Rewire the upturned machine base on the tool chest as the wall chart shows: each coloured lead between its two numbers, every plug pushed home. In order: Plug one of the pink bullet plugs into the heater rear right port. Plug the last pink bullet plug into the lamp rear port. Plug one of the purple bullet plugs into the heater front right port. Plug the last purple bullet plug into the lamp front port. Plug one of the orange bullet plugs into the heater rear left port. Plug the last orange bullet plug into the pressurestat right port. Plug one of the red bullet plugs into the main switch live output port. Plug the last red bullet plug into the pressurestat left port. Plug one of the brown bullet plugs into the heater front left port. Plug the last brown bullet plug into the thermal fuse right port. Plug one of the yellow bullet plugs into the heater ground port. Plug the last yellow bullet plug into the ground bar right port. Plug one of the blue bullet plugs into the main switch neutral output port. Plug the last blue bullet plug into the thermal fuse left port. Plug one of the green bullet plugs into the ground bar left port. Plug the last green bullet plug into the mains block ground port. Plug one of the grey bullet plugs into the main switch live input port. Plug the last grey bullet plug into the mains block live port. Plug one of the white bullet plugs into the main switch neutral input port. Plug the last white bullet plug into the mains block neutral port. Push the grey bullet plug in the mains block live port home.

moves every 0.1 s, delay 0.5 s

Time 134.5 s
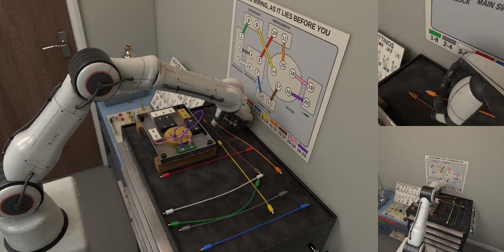C537 R531680494467590527575508566009t525545655i525589657m509562605r486557593l470556585e445582407

R499503499t500501500i500499500m499500501
Rt500503499i500498499m500500498r500500498l500500498
Rt500505498i500496498m500500495r500500496l501500496
Rt500503499i500498499l501501496
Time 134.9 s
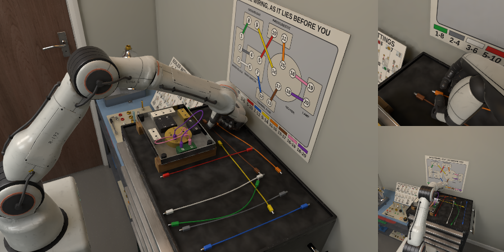C537 R528685497468590528577508563007t525547654i525588656m509562604r486557593l470556584e444582409

R499501498t500502499i500498500m500500495r499500496l501501496
Rt500502499i500498500m500500496r499500496l501501497
Rm500500496r500501496l501501497
Rt500502500i500498500m500500496r500501496l500501497
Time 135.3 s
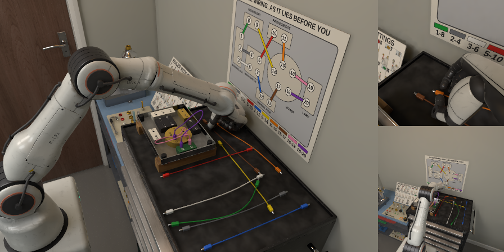C537 R528686498468590528577507563004t525548654i525586655m509562604r486557592l470556583e444582409

Rt500502500i500498500m500500496r500501496l500501497
R499499499m500500496r500501496l500501497
R499496499t500502500i500497500m500501496r500501497l500501497
R499492499r499501497
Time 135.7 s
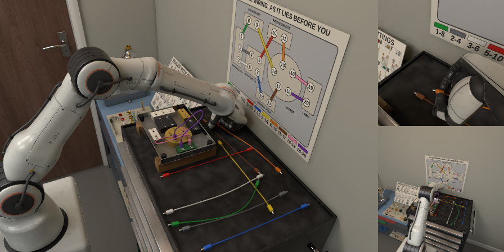C537 R528686498468590528577507563000t525552652i526582654m509562597r486557587l470557578e444582409

R499489499t500501500i500498500m500502498r499502498
R499487499t500500501i500499501m500501500r499502500
R500484499m500500502r500501502l501499502
R500483499t500501500m500499504r500500503l501499503
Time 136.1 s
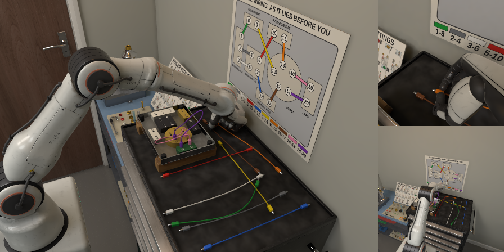C537 R528686497468590528577508563000t525553652i526581654m509562592r486558582l470558574e444582409

R500489499t500502499i500498499
Rm500500503r500499502
hold
Rl501500501
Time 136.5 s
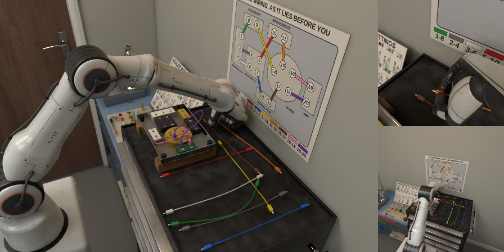C537 R528681497468590528577508563000t524553654i526581656m509564590r486560580l469559573e443581408

R499497497
R502487487501502499500
R505474476501504498500t500502500m500500501r500500501l500499501
R508463468502505497500
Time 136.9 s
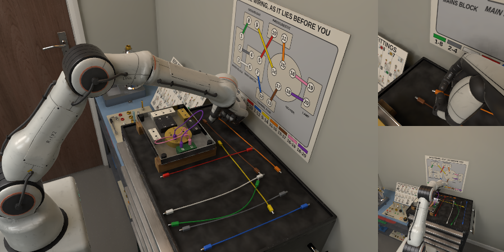C537 R528678498468590528577508563000t524553654i526580656m509563594r486559584l469558576e442580408

R509460464502506496500
R509458461502506495500t501503499i501497499m500500499r500500499l501501499
R509457460501506495500m500500498r500501498l501501498
R508458460496504493500i501496499m500501497r500501497
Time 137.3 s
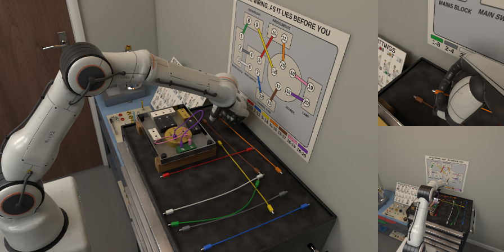C537 R529674494469591529578506562000t524553654i526580656m509563595r486559584l470558576e441578406

R505459460489501491500t500504498i500496498m500501497r499501497l500501497
R500463459481499488500m500501497r499501497
R496467458475499487500m500500497l500501498
R492472459471499486500m500500498r500501498
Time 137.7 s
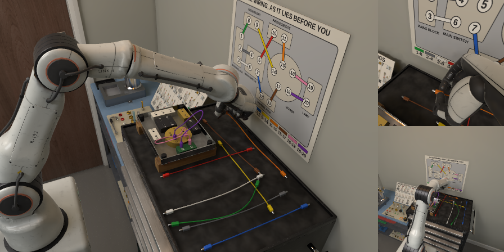C537 R534657479479591535584499554000t525553654i526580656m509563595r486559585l469557577e432570397

R489478462471498487500t501504499
R488481463471498486500
R487482462471499486500
R486484463472499486500
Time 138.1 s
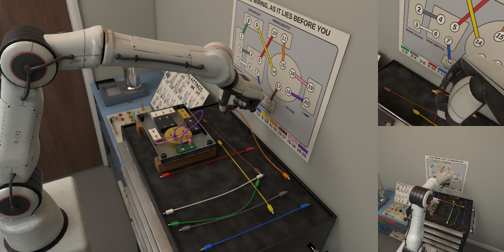C537 R536641460495598517585495553000t524554654i526580656m509564591r485560581l469559573e421564391

R486483461471498484500
R485483460473498484500
R486484461477499485500
R487486464481499487500
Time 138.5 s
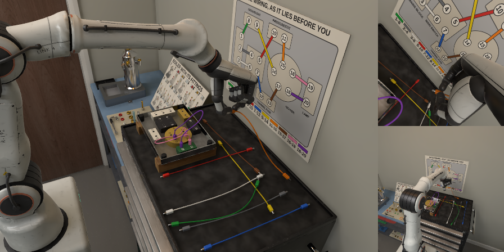C537 R533632441516596478583499555000t525554654i526580656m509564589r486561580l469559573e407560387

R490489471486500491500
R492492479491501494500
R493498494495502497500
R492505510497504499500
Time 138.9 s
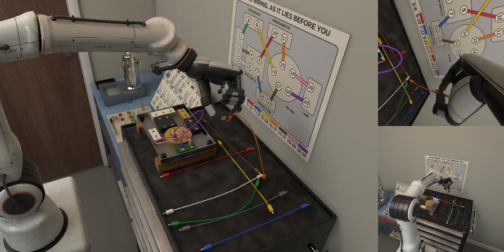C537 R528624422537574444583501556000t525554654i526580656m509564589r486561580l469559573e394558382

R489512523499507501500
R485515530500510501500
R483517536500513501500
R481518541500516501500
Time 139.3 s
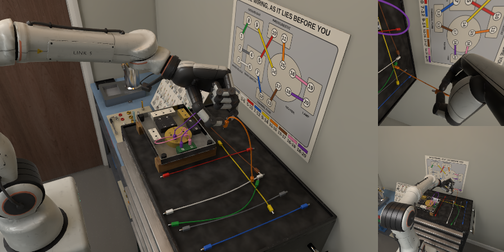C537 R525619410546559433582499557000t525554654i526580656m509564589r486561580l469559573e384558376

R481515542500518501500
R480511543500519501500
R479505544500520501500
R478501545500520501500
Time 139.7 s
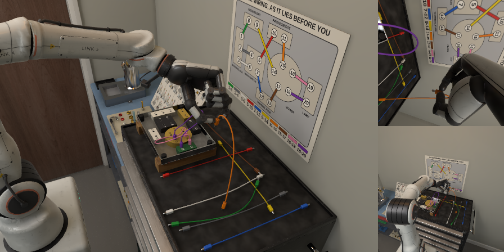C537 R519624420538559428589499546000t525554654i526580656m509564589r486561580l469559573e390558379

R479505543500518501500
R480513541500516501500
R484527531500512501500
R489539520499509501500
